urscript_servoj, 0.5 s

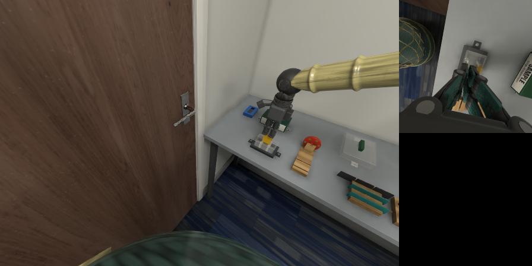R joints 127 24 50 104 -59 -62 -14, 713 -39 118, 0 1 -100, 96 -26 0, 3. Torso joints 529. Camera 126 33 583, 67 30 -68, 41 -91 0
servoj([2.2199, 0.4124, 0.8658, 1.8207, -1.0292, -1.0881, -0.2474])
rq_move(247)
set_torso([0.529])

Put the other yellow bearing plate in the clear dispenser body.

servoj([2.2075, 0.4045, 0.8505, 1.8291, -1.0437, -1.0606, -0.2370])
rq_move(255)
